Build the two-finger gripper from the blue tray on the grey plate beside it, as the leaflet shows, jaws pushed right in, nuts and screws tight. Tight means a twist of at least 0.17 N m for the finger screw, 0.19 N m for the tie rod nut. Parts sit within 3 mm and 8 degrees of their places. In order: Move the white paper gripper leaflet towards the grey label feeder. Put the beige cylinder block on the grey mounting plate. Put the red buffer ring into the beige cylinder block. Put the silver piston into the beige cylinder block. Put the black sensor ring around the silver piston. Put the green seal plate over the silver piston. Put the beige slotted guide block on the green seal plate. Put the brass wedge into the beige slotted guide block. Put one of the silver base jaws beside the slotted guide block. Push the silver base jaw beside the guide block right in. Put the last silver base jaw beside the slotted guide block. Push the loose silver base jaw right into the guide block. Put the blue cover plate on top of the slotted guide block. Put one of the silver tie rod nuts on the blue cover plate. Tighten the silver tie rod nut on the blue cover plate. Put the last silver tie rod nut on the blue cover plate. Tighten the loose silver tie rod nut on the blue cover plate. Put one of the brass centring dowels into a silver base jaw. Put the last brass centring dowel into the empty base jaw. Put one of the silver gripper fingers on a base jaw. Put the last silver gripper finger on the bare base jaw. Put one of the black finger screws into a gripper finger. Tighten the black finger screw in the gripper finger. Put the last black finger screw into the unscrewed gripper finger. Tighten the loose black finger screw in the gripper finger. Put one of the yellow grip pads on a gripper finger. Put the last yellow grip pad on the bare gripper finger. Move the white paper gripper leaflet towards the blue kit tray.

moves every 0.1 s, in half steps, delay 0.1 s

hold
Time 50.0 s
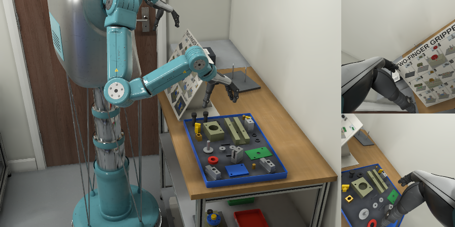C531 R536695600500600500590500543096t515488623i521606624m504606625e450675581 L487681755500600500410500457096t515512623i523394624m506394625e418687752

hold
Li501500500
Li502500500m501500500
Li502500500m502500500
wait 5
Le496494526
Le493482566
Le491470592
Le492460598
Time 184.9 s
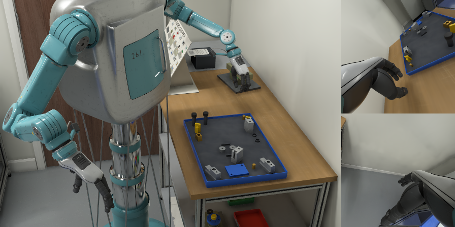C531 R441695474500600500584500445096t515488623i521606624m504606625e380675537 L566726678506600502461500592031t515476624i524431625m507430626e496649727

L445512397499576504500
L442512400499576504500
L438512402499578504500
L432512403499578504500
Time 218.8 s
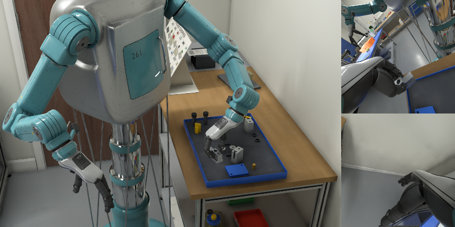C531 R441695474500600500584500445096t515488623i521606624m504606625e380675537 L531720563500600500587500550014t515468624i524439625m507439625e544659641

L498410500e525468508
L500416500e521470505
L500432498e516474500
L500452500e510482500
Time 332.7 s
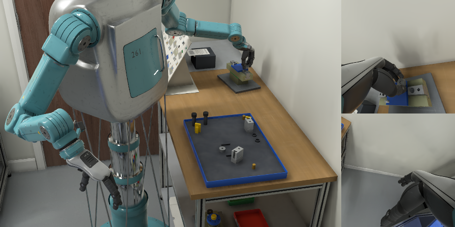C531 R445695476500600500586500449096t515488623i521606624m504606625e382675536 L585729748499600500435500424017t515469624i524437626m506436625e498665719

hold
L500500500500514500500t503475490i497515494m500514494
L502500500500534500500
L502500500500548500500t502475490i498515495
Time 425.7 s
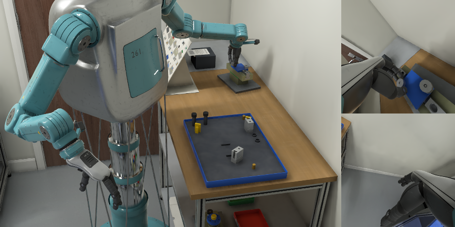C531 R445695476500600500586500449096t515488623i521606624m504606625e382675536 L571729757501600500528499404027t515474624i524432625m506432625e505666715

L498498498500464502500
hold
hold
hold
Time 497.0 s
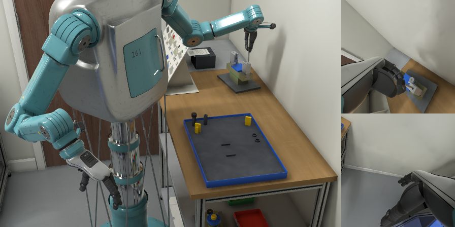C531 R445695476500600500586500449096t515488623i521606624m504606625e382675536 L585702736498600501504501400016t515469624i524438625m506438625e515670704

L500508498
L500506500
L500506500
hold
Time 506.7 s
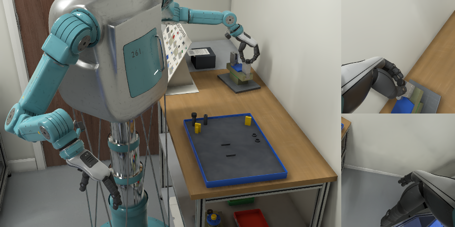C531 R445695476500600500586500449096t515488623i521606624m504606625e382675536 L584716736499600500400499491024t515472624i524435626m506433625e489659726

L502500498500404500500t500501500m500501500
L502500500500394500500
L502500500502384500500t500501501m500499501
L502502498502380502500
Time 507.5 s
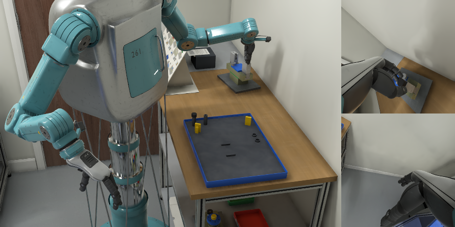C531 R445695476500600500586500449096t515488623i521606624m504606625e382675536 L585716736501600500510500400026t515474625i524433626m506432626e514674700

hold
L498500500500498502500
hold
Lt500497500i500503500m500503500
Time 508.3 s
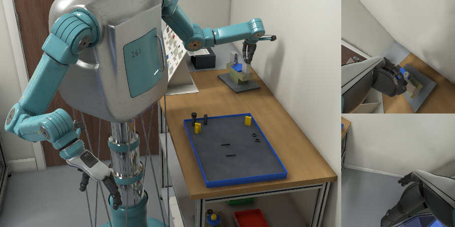C531 R445695476500600500586500449096t515488623i521606624m504606625e382675536 L584716736500600500513500401017t515469625i524437626m506437626e515673699

L500500500498558500500t502481493i498509497m500508496e444506538
L500500500500594500500t502479492i498512496m500510496
L498500502500614500500t502472488i497516494m499514494
L498500502498618500500
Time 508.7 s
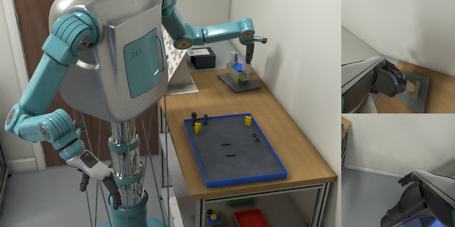C531 R445695476500600500586500449096t515488623i521606624m504606625e382675536 L584716736499600500455499411014t516467624i524437625m506438625e500673709

L498500502498618500500t502471487i498517494e427452573
L500500500498618498500t502472488i498516494
L500500502498608498500t502474489i498515495m500513495
L500500502498596500500t502475490i498514495m500512495
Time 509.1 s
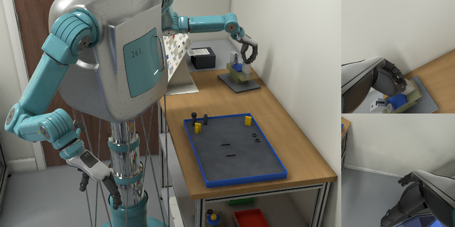C531 R445695476500600500586500449096t515488623i521606624m504606625e382675536 L584716736499600500404499473014t515466624i524437625m505438625e489662724

L500500502498590500500t502477491i498513496m501511496
L500500502498588500500t501479492i498512496m501510496e536472513
L500500502498586500500t501480493i498511496m500509496
L502500500498586500500t501483494i498510497m500509497
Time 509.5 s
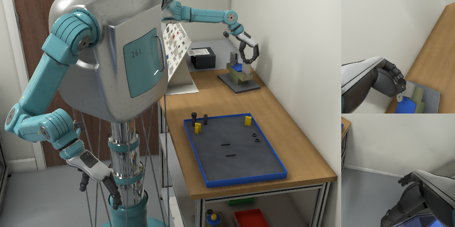C531 R445696476500600500586500449096t515488623i521606624m504606625e382675536 L584716736499600500407499536014t515467624i524437625m506438625e496654728

L502500498500582500500m500508497
L502502498500578500500t501484494i498509497
L500500500500566500500
L500498502500536500500t501482494i498510497
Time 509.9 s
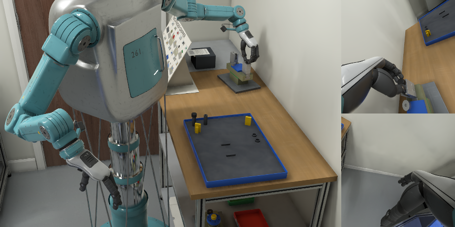C531 R445695476500600500586500449096t515488623i521606624m504606625e382675536 L584716736500600499440500580015t515467624i524438625m506438625e515650723

L500498500500512500500t501479492i498511496m499509496
Lt501481494i498510497m500508497
hold
L500500500
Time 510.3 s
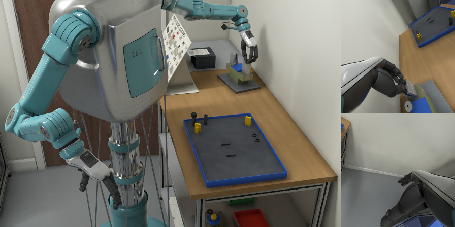C531 R445695476500600500586500449096t515488623i521606624m504606625e382675536 L584716736500600499444500583015t515467624i524437625m506438625e517649722

Lt501483494i499509497
L500500500500494500500t500490497i499505498m500504498
L500500500500482500500t500498500i500501500m500501500
L498500500502462500500t500501500i500499500m500499500e440510527
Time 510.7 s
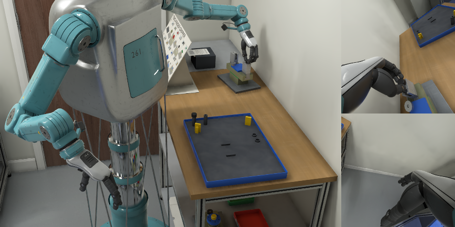C531 R445695476500600500586500449096t515488623i521606624m504606625e382675536 L584716736500600499441500581015t515468624i524437625m507437625e517649722

L498502500502436500500t501501500i500498500m500499500
L498502500500414500500t501502500i499498500m500498500
L498500500500408500500t501502500i499497500m500498500
L498498498500410498500t500503500i500497500m500497500e430526503
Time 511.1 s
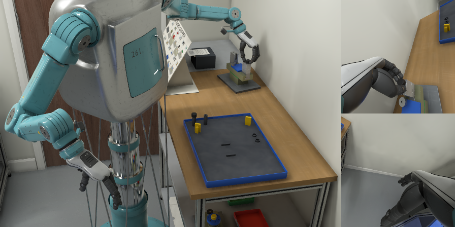C531 R445695476500600500586500449096t515488623i521606624m504606625e382675536 L584716736498600500410498543021t515470624i524435625m507434626e501651728

L500500498500412498500e447550479
L502500500498410498500
L502498500500408498500t500501500i500501500m500500499
L502500498502402500500i500501500m500501500e508560451
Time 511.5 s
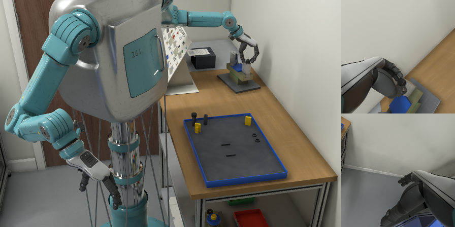C531 R445695476500600500586500449096t515488623i521606624m504606625e382675536 L584716736499600499404499472025t515473624i524432625m507432625e489661724

L502500498502392500500
L502500498500384500500
L502500500502380500500
L500502500502380502500
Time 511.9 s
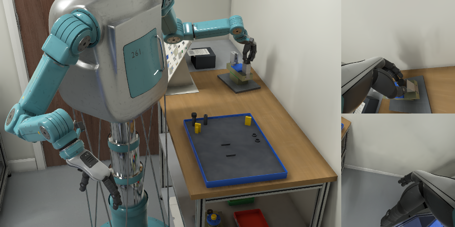C531 R445695476500600500586500449096t515488623i521606624m504606625e382675536 L584716736501600499455499411025t515473624i524433625m507433626e499673710

L500502498502380502500
L501500496502406502500
L500500498501454504500
L498500500
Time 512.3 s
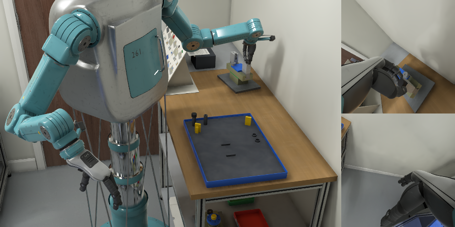C531 R445695476500600500586500449096t515488623i521606624m504606625e382675536 L585716736500600500516500401025t515473624i524433625m507433626e516673699

L498500500500498502500e503494507
hold
hold
L500502500500504500500t500497500i500503500m500504500
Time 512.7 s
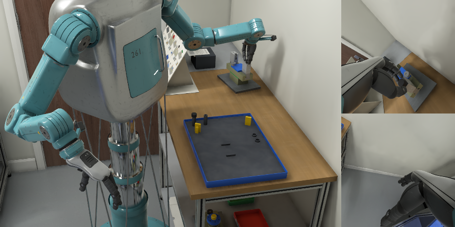C531 R445695476500600500586500449096t515488623i521606624m504606625e382675536 L584716736499600500517500402025t515473624i524433625m507433626e516673700

L500502502500508500500t500495500i500505500m500506500
L500500500500518500500i500505500
L500500500500532500500t501497499i500501499m500502499
L500502502498564500500t502484494i499506497m499507496
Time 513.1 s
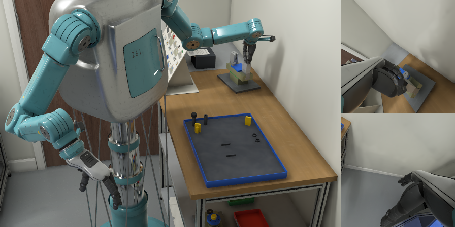C531 R445695476500600500586500449096t515488623i521606624m504606625e382675536 L584716736499600500504500400018t515470625i524437625m507438626e513673702

L500502502498598500500t503473489i498512496m499512494
L498500502500614498500t503468486i497515495m499514493
L498500502500618498500t502468485i497516494m499515492e412464575
L498500502498620500500t502467484i497517493m499517492
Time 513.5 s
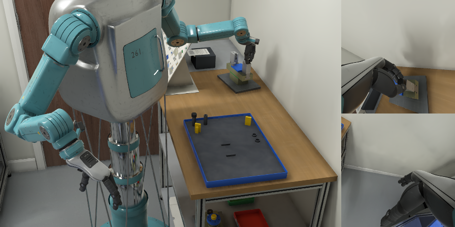C531 R445695476500600500586500449096t515488623i521606624m504606625e382675536 L584716736500600500434500425014t516467623i523438625m505439624e495671714

L500500502498618500500t502468485m500516492
L500500502498604498500t502470486i498516494m501515493
L500500502498592500500t501472488i498515495
L500500502500586500500t500474490i498513496m500513495
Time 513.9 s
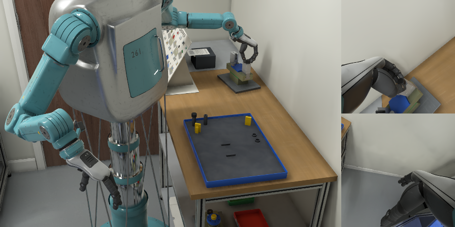C531 R445695476500600500586500449096t515488623i521606624m504606625e382675536 L584716736499600500400499493014t516467623i524438625m507438625e490657727

L500500502500584500500t500477491i498512496m499512495e537478507
L500500502498584500500t500479492i498511496m499511495
L500500500498582500500t499482494i498510497m499509496
L502500500500578500500t499484494i498509497
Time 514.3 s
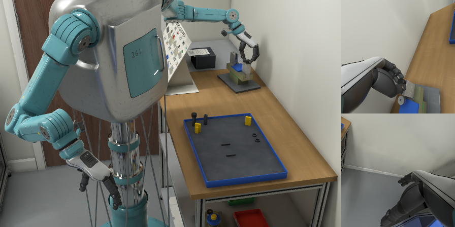C531 R445695476500600500586500449096t515488623i521606624m504606625e382675536 L584716736500600500414500551014t515467624i524438625m506438625e500653727

L502502500500574500500
L500500500500566500500t500483494e594466476
L500498502500540500500t500479493i498510497m500510496
Lt501475490i498512496m500513495
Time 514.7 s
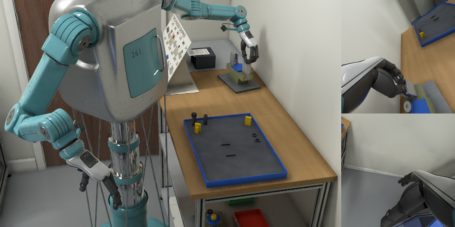C531 R445695476500600500586500449096t515488623i521606624m504606625e382675536 L584716736500600499444501583014t515468623i524438625m506438625e517648723

Lt501474489i498513495m500513494
Lt501474490i498514495m500514494
Lt501476491i497513496
hold
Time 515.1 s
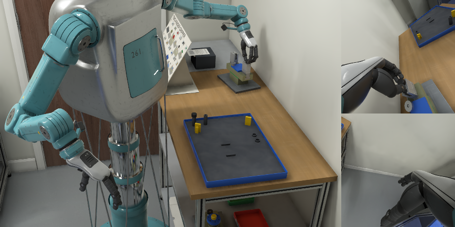C531 R445695476500600500586500449096t515488623i521606624m504606625e382675536 L584716736500600499444501583014t514467624i524439625m506438625e517648723

Lt501478492i498511496m499512495
L500498500t501481494i498510497m499510496
Lt500483494i498509497m500509496
Lt500484495i498508498
Lt500486496i499507498m500508497
hold
Lt500487496m500507497
L500498500500492500500t500494498i499503499m500504499
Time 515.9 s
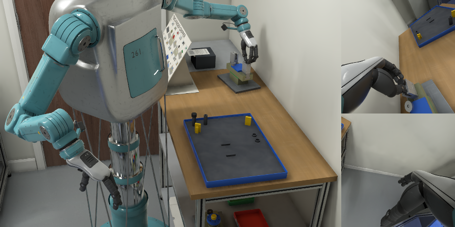C531 R445695476500600500586500449096t515488623i521606624m504606625e382675536 L584716736500600499444501583015t514468624i524438625m506438625e517648723

L500500500500478500500t500501500i499500500m501500500
L498500500502454500500i500499500m500499500
L496500499502426500500t500501500i500498500m500498500e403528528
L496500501500408500500t500501500i500498500m500498500
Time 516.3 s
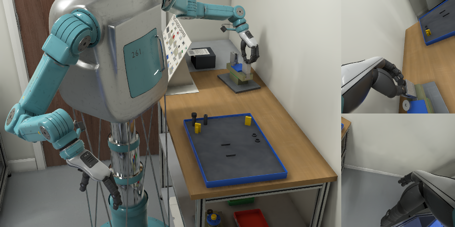C531 R445695476500600500586500449096t515488623i521606624m504606625e382675536 L584716736499600501421499561019t514470624i524437625m507435626e504651727

L498500500498406498500t500503500i500496500m500498499e416536502
L500500498498408498500m500498499e436548483
L500500500500408500500e456552473
L500498500500408500500
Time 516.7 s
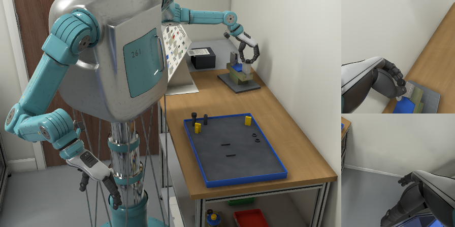C531 R445695476500600500586500449096t515488623i521606624m504606625e382675536 L584716736499600500400499507025t514473624i524433625m507433625e492657727

L502500498500404498500t501501500
L502502498502394500500
L502500498502386500500
L502500498502382500500
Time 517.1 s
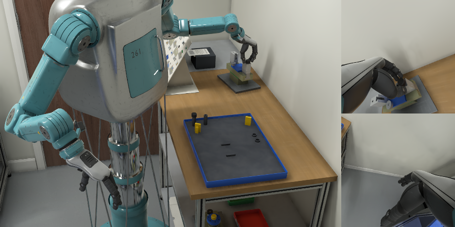C531 R445695476500600500586500449096t515488623i521606624m504606625e382675536 L584716736500600499428500430026t514474624i524433625m507432625e493671714

L500502498500382500500
L500502498500382502500
L502502498499382504500
L502500498501382504500
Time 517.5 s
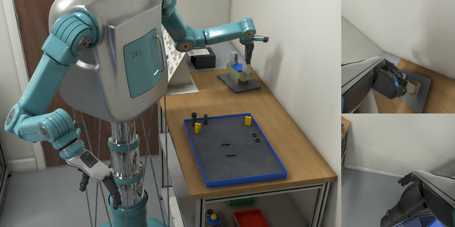C531 R445695476500600500586500449096t515488623i521606624m504606625e382675536 L584716736501600499506499400026t514474624i524433625m507432625e513675699

L500500498501394504500
L499500496502436502500
L498498498500476502500t501500500
L498500500500496502500
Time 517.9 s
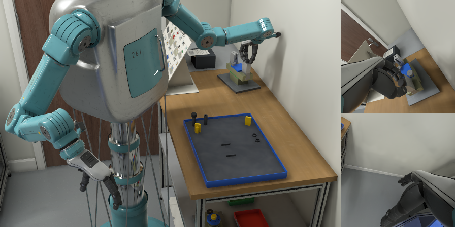C531 R445695476500600500586500449096t515488623i521606624m504606625e382675536 L584716736500600500553500415026t515474624i524433625m507432625e528668693

hold
Li500501500
L500500500500502500500t500495500i500505500m500505500
L500500500500506500500i500505500
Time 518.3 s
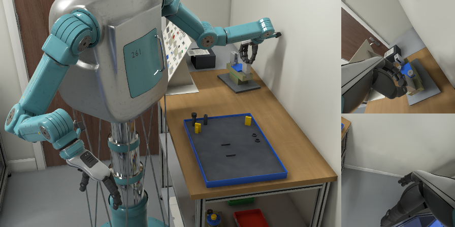C531 R445695476500600500586500449096t515488623i521606624m504606625e382675536 L584716736500600500553500415026t515473624i524433626m507432625e528668693

L500500500500514500500i500505500m500505500
L500500498500524500500t500494498i499504499m499503499
L500502500500550500500t502482494i498509497m499507497e448526525
L500502500500586500500t503472489i498515494m499512494
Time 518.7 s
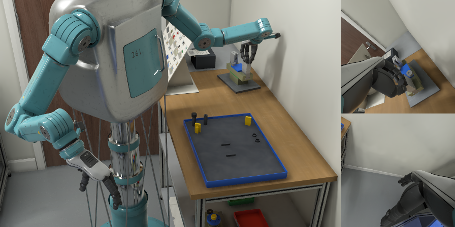C531 R445695476500600500586500449096t515488623i521606624m504606625e382675536 L585716736500600500535500406016t516468624i524437626m506438625e522672695

L498500502500610500500i498515494
L498500502500616500500t503471488i497516494m500512494e389510566
L498500502498618500500i497515494
L500500500498618500500t502473489
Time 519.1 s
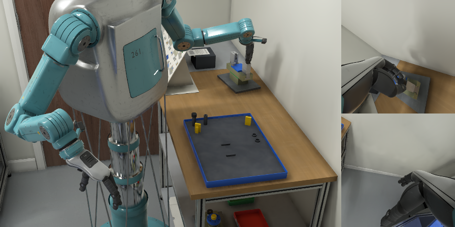C531 R445695476500600500586500449096t515488623i521606624m504606625e382675536 L584716736499600500455500411014t516467624i524438625m506439624e500674708

L500500500498618500500t502475490i498514495m499510496
L500500500498618500500t502477491i498513496
L500500502498610498500t501479492i498512496m499509496
L500500502498598498500t501481493i498512496m500508497
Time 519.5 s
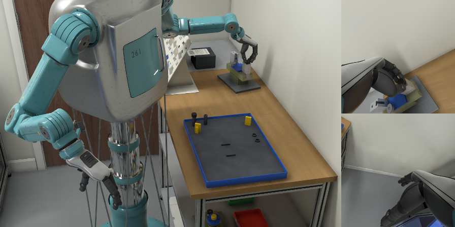C531 R445695476500600500586500449096t515488623i521606624m504606625e382675536 L584716736499600500403499474014t515467624i524438625m506438624e489663722

L499500504498588500500t501483494i498511496m500507497
L499502504500588500500
L502502502500588500500t501484494
L502500502498586500500t502482493
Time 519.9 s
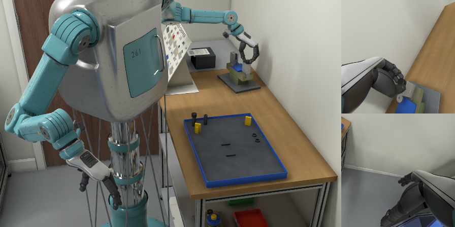C531 R445695476500600500586500449096t515488623i521606624m504606625e382675536 L584716736500600501407500538014t515467624i524438625m506438624e496655727

L502500502498576500500t502480493i498512496m500509497
L500500502500566500500t502477491i497514495m500510496
L500502500502560500500t502476490m500511495
L500500502502548500500t502475490i497516495m500512495
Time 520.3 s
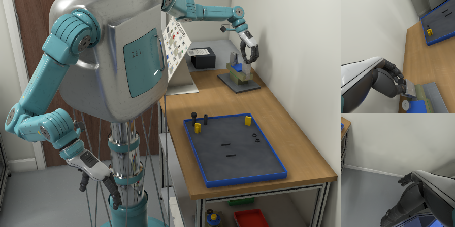C531 R445695476500600500586500449096t515488623i521606624m504606625e382675536 L584716736500600500437500578014t515467623i523438625m506438624e513651723

L500500502502526500500
hold
L498500502t502477492i498515495m500511496
L498500502500500502500t502479493i498513496m500510496
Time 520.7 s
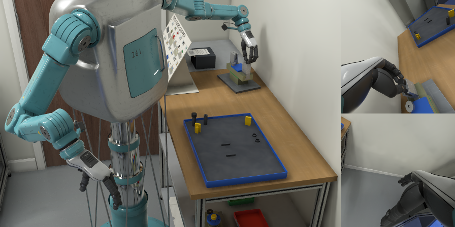C531 R445695476500600500586500449096t515488623i521606624m504606625e382675536 L584716736500600500447500585014t515467624i524438626m506438625e518649722

Lt502482494i498512496m499508497
Lt501485495i498510497m499507497
L500500500500498500500t501489497i499508498m500505498
L500502500500488500500t501496499i500503499m501502499
